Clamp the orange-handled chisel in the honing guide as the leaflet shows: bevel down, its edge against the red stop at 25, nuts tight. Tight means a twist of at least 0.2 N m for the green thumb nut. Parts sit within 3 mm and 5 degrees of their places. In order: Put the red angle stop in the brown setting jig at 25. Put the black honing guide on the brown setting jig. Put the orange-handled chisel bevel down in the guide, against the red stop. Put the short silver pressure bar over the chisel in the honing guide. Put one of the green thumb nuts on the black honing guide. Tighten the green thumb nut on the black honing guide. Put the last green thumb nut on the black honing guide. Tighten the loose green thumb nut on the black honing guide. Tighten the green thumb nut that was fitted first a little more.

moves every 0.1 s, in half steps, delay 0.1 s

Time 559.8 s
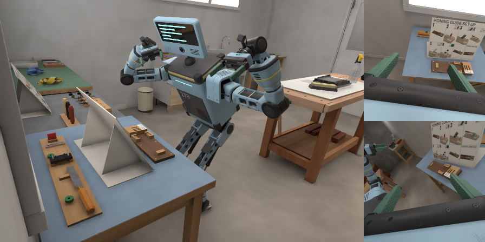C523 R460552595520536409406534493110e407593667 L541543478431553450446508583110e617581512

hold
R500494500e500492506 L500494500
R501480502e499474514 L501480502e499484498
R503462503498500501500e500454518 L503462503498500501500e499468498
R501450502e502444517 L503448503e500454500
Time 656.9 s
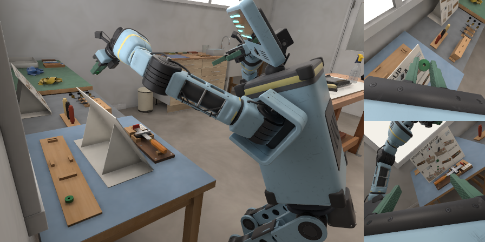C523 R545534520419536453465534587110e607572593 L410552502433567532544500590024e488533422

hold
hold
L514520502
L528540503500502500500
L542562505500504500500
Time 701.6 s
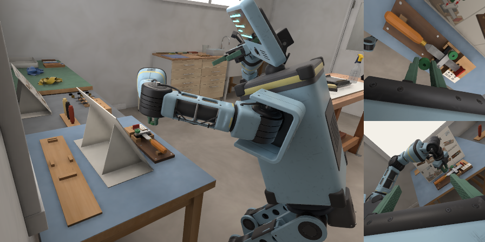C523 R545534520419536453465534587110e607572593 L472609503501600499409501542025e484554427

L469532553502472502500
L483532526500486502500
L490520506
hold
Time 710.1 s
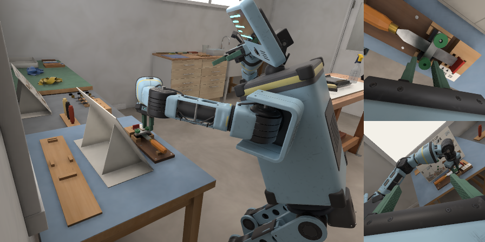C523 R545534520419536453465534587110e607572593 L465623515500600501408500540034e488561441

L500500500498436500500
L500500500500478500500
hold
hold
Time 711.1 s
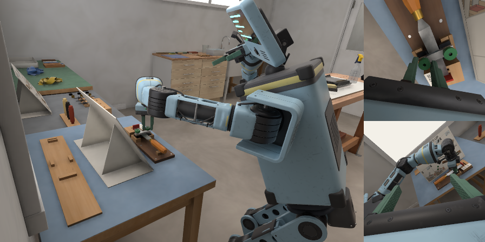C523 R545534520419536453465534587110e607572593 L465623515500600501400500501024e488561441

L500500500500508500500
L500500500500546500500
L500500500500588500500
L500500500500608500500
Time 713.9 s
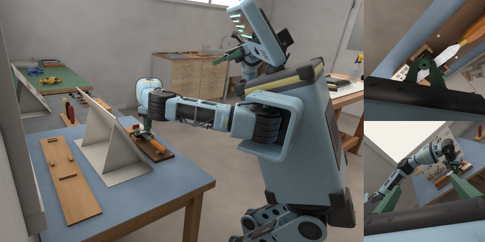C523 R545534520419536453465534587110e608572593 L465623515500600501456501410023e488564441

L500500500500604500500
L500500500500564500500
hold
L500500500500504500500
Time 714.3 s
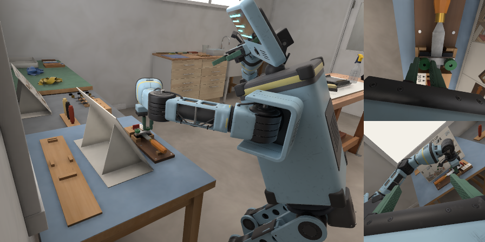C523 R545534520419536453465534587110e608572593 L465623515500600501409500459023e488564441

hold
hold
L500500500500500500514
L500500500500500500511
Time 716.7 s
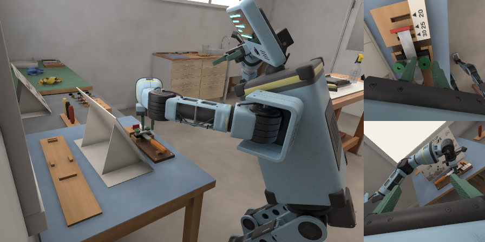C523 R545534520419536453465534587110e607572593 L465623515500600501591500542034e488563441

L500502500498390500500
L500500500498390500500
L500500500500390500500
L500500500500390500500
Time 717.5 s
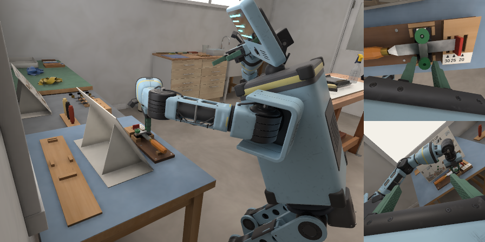C523 R545534520419536453465534587110e608572593 L465623515500600500449500586034e488562441

L500500500500390500500
L500500500500390500500
L500500500500396500500
L500500500500436500500
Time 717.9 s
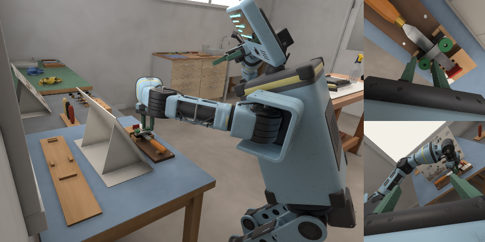C523 R545534520419536453465534587110e607572593 L465623515500600501405500530034e488562441

L500500500500478498500
hold
hold
L500500500500500500466
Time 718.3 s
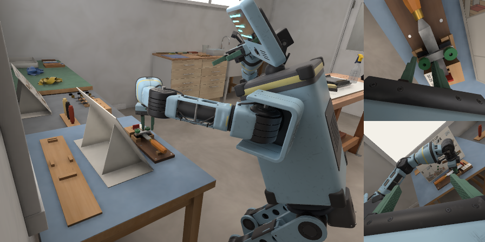C523 R545534520419536453465534587110e607572593 L465623515500600501400500501034e488562441

hold
hold
hold
L500500500500508500500
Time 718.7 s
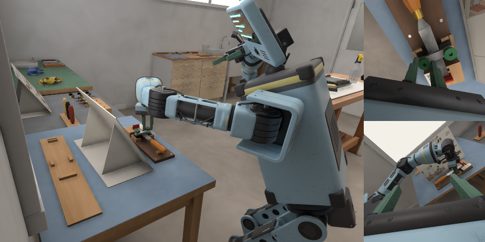C523 R545534520419536453465534587110e607572593 L465623515500600501400500501025e488562441

L500500500500548500500
L500500500500588502500
L500500500500606502500
L500500500500610500500
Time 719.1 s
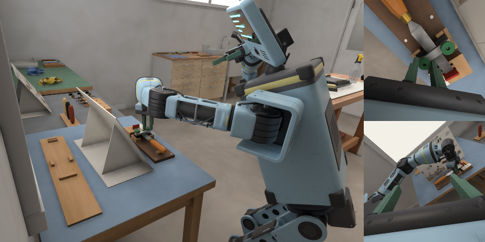C523 R545534520419536453465534587110e607572593 L465623515500600500410500544025e488562441

L500500500502612500500
L500500500502610500500
L500500500502610500500e500494496
L500500500500610500500
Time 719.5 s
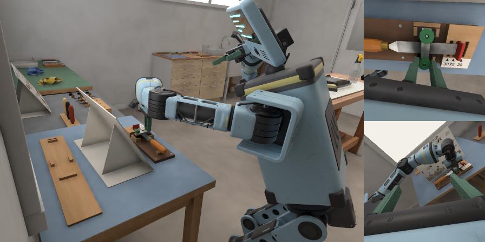C523 R545534520419536453465534587110e607572593 L465623515500600501473500596025e488562441

L500500500500612500500
L500500500502612500500
L500500500502612500500
L500500500502610500500
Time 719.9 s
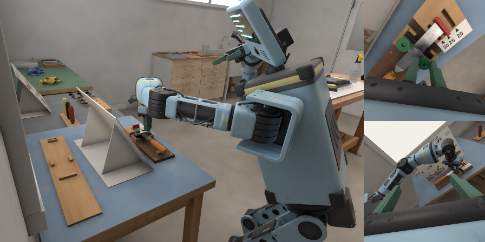C523 R545534520419536453465534587110e608572593 L465623515500600500544500590025e488562441

L500502500502610500500
L500502500502610500500
L500502500500610500500
L500500500500612498500
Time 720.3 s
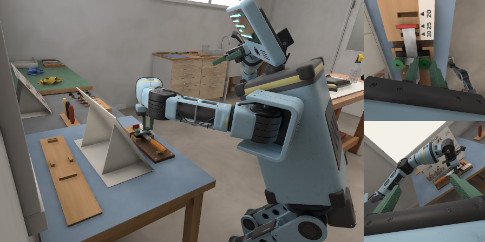C523 R545534520419536453465534587110e608572593 L465623515499600500599501517025e488563441

L500500500500610498500
L500500500502610498500
L500500500502610498500
L500500500500610500500
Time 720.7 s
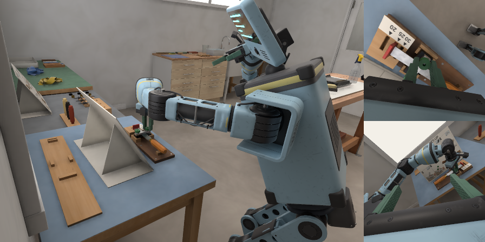C523 R545534520419536453465534587110e608572593 L465623515500600501579501438025e488564441

L500502500500612500500
L500500500500612500500
L500500500500610500500
L500500500500610500500e500494500
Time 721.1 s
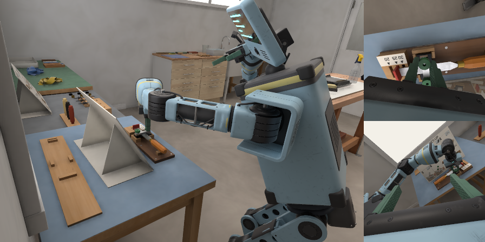C523 R545534520419536453465534587110e608572593 L465623515500600501506501400025e488564441

L500500500500610500500
L500500500500612500500
L500500500500610500500
L500500500500604500500
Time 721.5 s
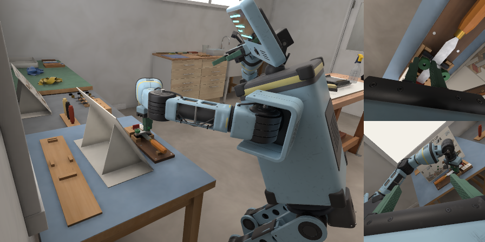C523 R545534520419536453465534587110e607572593 L465623515500600501430501428025e488564441

L500500500500564500500
L500500500500522500500
hold
hold
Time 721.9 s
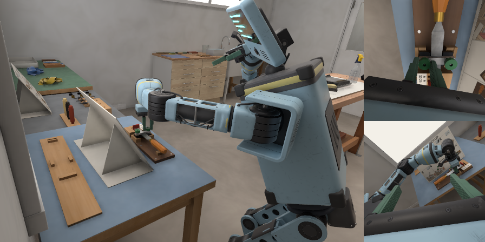C523 R545534520419536453465534587110e607572593 L465623515500600501408500460025e488564441

L500500500500500500515
L500500500500500500509
hold
hold
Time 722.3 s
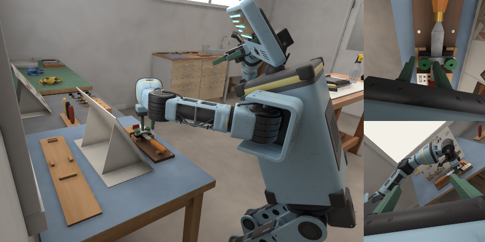C523 R545534520419536453465534587110e607572593 L465623515500600501408500460039e488564441

L500500500500492500500
L500500500500454500500
L500500500500412500500
L500500500500392500500
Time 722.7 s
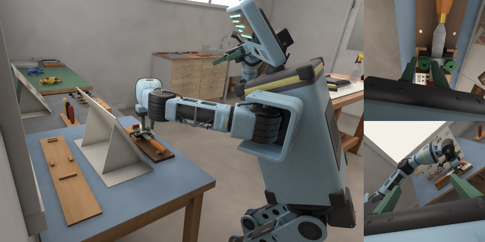C523 R545534520419536453465534587110e607572593 L465623515500600501415500447034e488564441

L500500500500390500500
L500500500500390500500
L500500500500390498500e500494502
L500500500500390498500
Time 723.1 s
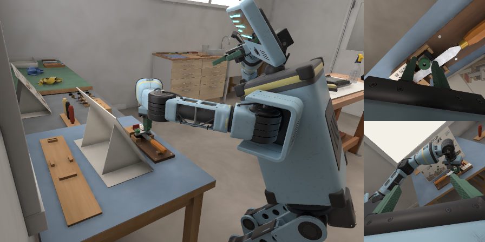C523 R545534520419536453465534587110e607572593 L465623515500600501491501400034e488564441

L500500500498388500500
L500500500498390500500
L500500500500390500500
L500500500500390500500
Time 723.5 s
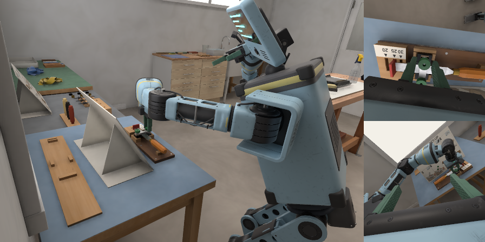C523 R545534520419536453465534587110e607572593 L465623515500600500568500427034e488564441

L500500498500390500500
L500500500500390500500
L500500500500388500500
L500500500500388500500
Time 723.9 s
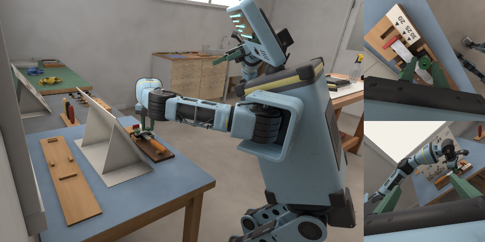C523 R545534520419536453465534587110e607572593 L465623515500600501600500501034e488564441

L500500500500390500500e500492498
L500500500500390500500
L500498500500388500500
L500500500500388500500
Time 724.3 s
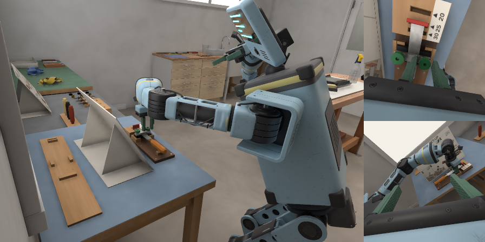C523 R545534520419536453465534587110e607572593 L465623515500600501574499568034e488563441

L500500500500390500500
L500500500498390498500
L500500500498390498500
L502502500500390500500
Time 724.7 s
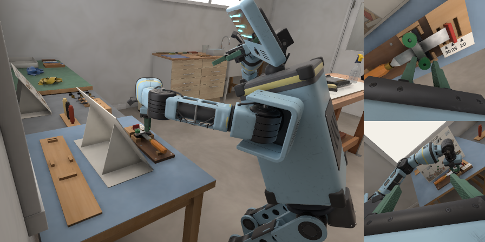C523 R545534520419536453465534587110e607572593 L465623515500600500488500599034e488563441

L500502500500390500500
L500500500500388500500e500492502
L500500500500390500500
L500498500500390500500
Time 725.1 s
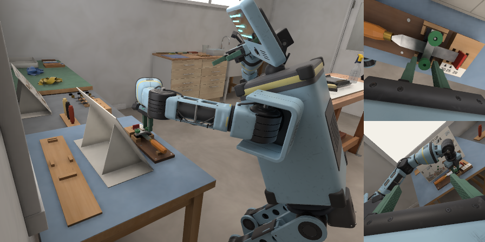C523 R545534520419536453465534587110e607572593 L465623515500600501418499558034e488562441

L500500500498396498500
L500500500500436498500
L500500500500478500500
hold
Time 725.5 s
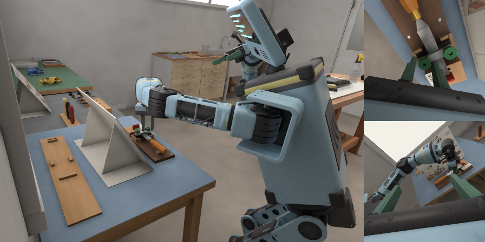C523 R545534520419536453465534587110e608572593 L465623515500600501400500502034e488562441

L500500500500500500500
L500500500
L500500500500500500466
hold
hold
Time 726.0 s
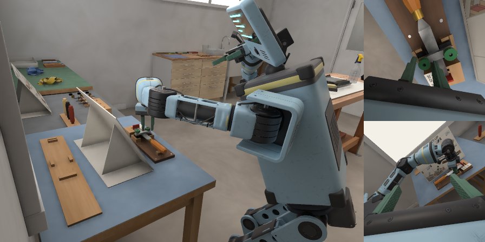C523 R545534520419536453465534587110e608572593 L465623515500600501400500501030e488562441

hold
L500500500500508500500
L500500500500546500500
L500500500500588500500
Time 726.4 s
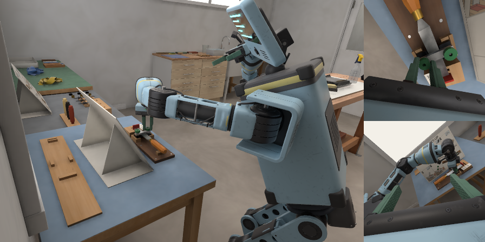C523 R545534520419536453465534587110e608572593 L465623515500600501400500503023e488562441

L500500500500606500500
L500500500500610500500
L500500500502612500500
L500500500502610500500
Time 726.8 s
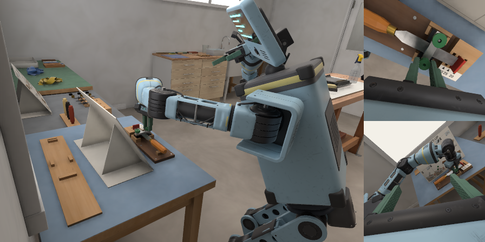C523 R545534520419536453465534587110e608572593 L465623515500600500436500577023e488563441

L502500500502610500500
L502500500500612500500
L502500500500612500500
L502500500502610500500e498496500
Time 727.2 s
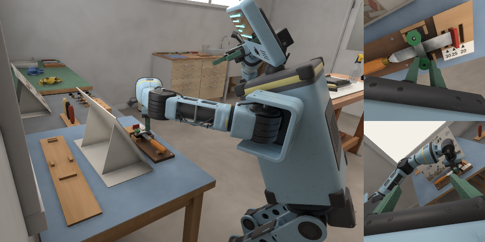C523 R545534520419536453465534587110e608572593 L465623515500600500504500600023e488563441

L500500500502610500500
L500500500500612500500
L500500500500610498500
L500500500502610498500
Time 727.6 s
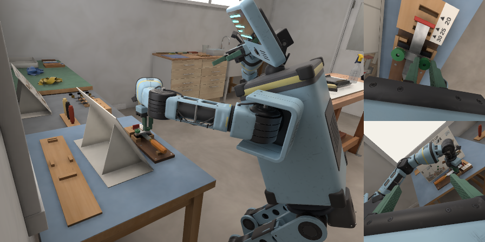C523 R545534520419536453465534587110e607572593 L465623515500600500583500555023e488563442

L502500498502610500500
L500500498500610500500
L500500500500610500500
L500500500500612500500
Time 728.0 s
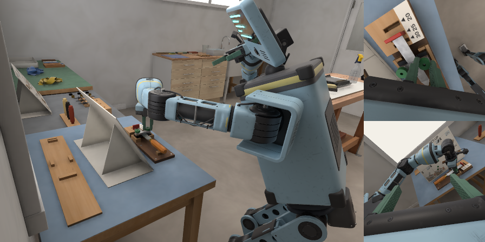C523 R545534520419536453465534587110e607572593 L465623515500600501597500476023e488564441

L500500500500612498500
L500500500500610498500
L500500500500610500500
L500500498500610500500
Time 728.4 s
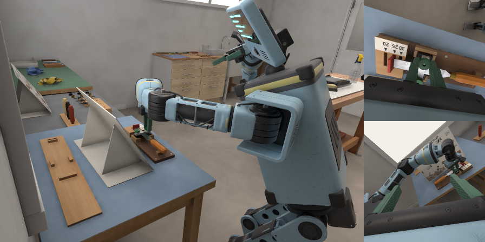C523 R545534520419536453465534587110e607572593 L465623515500600501547501412023e488564441

L500500498500610500500
L500500500500610500500e500494502
L500500500500612500500
L500500500500612500500
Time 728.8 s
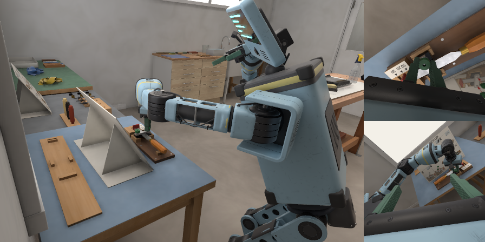C523 R545534520419536453465534587110e607572593 L465623515500600501476501403023e488564441

L500500500500610500500
L500500500500604500500
L500500500500564500500
L500500500500522500500
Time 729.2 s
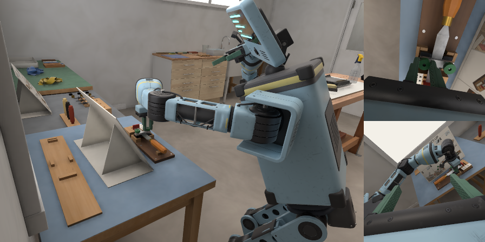C523 R545534520419536453465534587110e607572593 L465623515500600501413500451023e488564441

hold
hold
L500500500500500500515
L500500500500500500511
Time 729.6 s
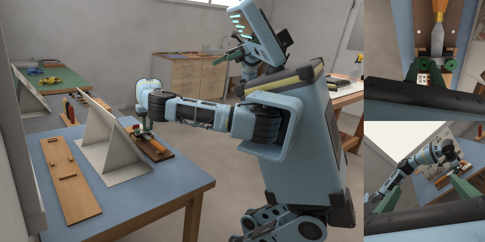C523 R545534520419536453465534587110e607572593 L465623515500600501408500460025e488564441

hold
hold
L500500500500492500500
L500500500500456500500
